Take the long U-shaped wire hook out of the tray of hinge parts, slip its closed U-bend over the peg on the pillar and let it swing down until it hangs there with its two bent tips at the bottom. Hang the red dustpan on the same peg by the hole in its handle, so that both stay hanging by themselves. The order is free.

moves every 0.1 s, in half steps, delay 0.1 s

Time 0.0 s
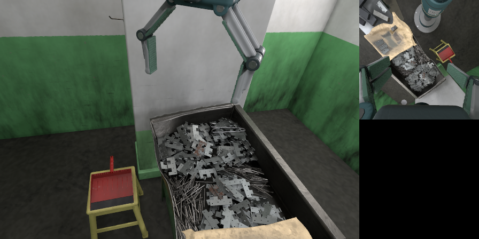C538 R508542334500600500409500542164e395467218

hold
R500504500
R500514500e500514500
R500528500e500530500
R500540500e500540500
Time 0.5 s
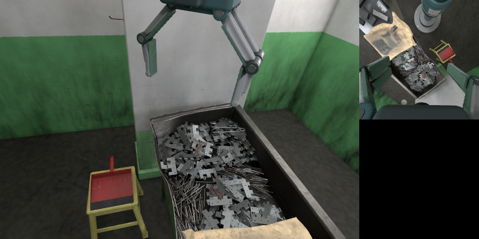C538 R508544334500600500409500542164e395468218

R500548500e500540500
R500548500e500540500
R500542500e500540500
R500542500e500540500
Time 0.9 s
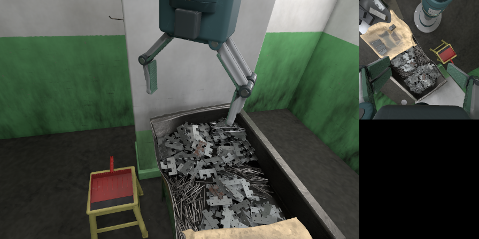C538 R508555334500600500409500542164e395477218

R500542500e500540500
R500538500e500540500
R500536500e500540500
R500538500e500540500
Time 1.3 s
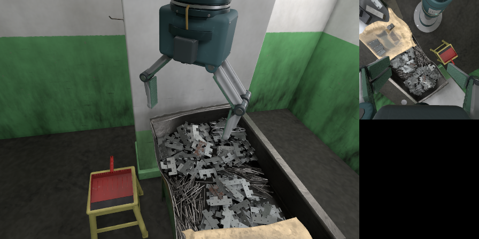C538 R508564334500600500409500542164e395486218

R500540500e500540500
R500540500e500540500
R500536500e500540500
R500528500e500540500
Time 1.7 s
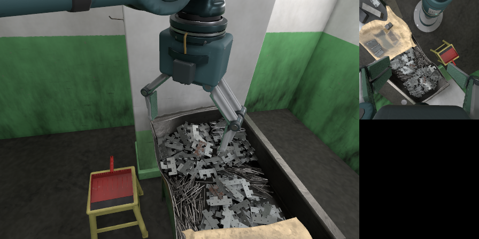C538 R508573334500600500409500542164e395495218

R500516500e500528500
hold
hold
hold
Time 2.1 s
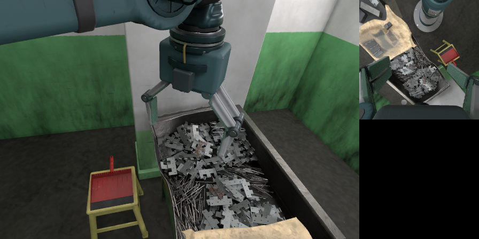C538 R508575334500600500409500542164e395501218

hold
hold
R502508523499484497500
R506516547497468496500
R508522569496454494500
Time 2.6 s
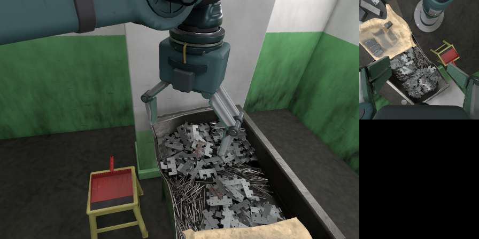C538 R508576336501600500407501537164e396500219

R510524579496444494493
R508526582496440494500
R512526580496440494483
R509522576496440494500
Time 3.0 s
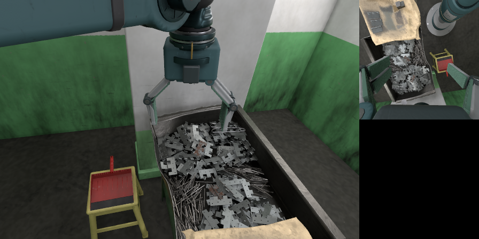C538 R510581352506600497400506497164e408497227

R510524574496440494483
R507522571494440495500
R511522568494440495491
R509520567494440495500
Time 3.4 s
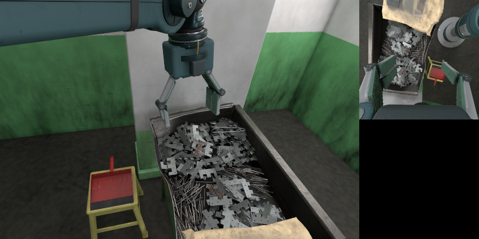C538 R513587369512599495413508452137e417495237

R508520564492440494491
R507520566492440494500
R508520564492440494492
R507520562489440495500
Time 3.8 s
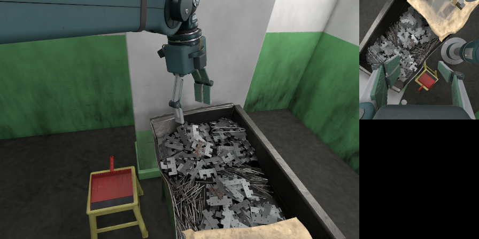C538 R515591384518598495445506417119e424495248

R507520562487440494492
R507518562487440494500
R508518560487442494492
R508518560487442496500
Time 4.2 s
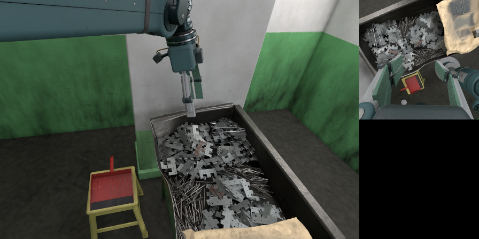C538 R516595397525597494489497401102e429495259

R508518560485442495492
R508518560485442495500
R506518561485440495492
R506520559483442494500
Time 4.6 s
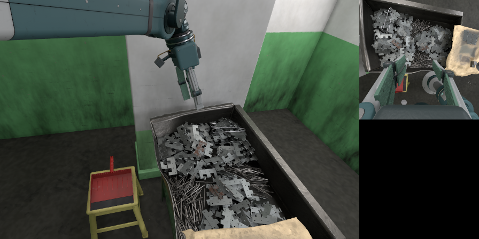C538 R518600411531595494534484407086e433497270

R507520557481442493492
R507520557481442493500
R509520558481442493491
R509524558480444495500
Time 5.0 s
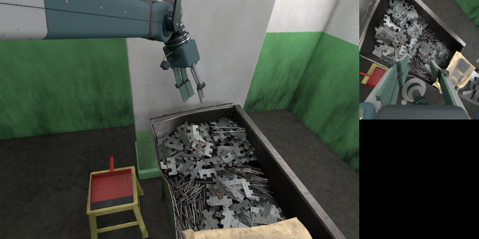C538 R520604424537593495569469435069e436499281

R507524557479444494492
R509524558479442492500
R510526556478444491492
R513530555477444493500
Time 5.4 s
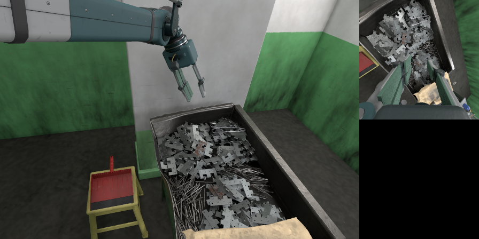C538 R522609437543590497588458478052e439502292

R512532557477444493491
R514534554475444492500
R511536555475444492496
R514538552473446491500
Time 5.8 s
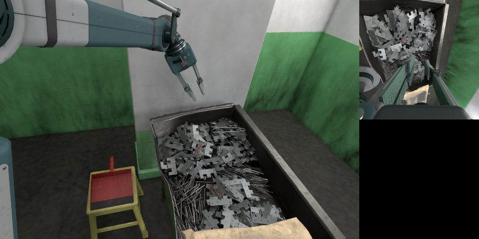C538 R525617450549587499585453525034e441507303

R514542552473446491500
R517546551473446491500
R518548549471446490500
R519554547471448490500
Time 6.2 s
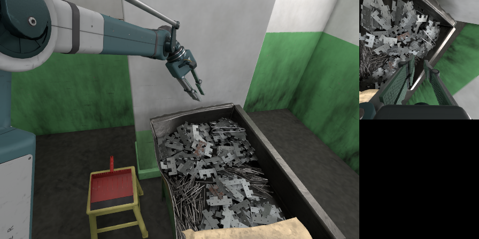C538 R529626461554584501562459567030e444512315

R521560544471448490500
R523562538470448489500
R523568534470448489500
R525576530470448489500
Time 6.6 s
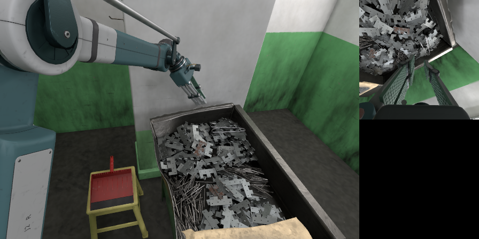C538 R534639471559580504527476593030e447519326

R529580523470452489500
R530586517478464491500
R530588511487478496500
R525574504494490499500
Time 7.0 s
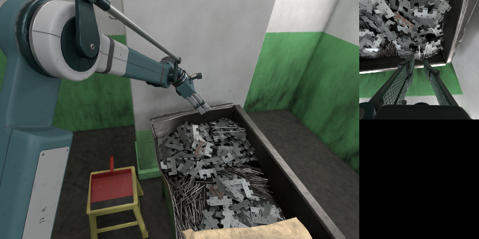C538 R540657476564577508491497600030e451527336

R517552502
R509526500
hold
hold
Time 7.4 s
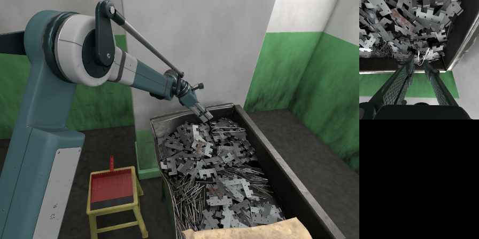C538 R544670477564576509487500599030e454532341

hold
hold
hold
hold
R514516503498500499500
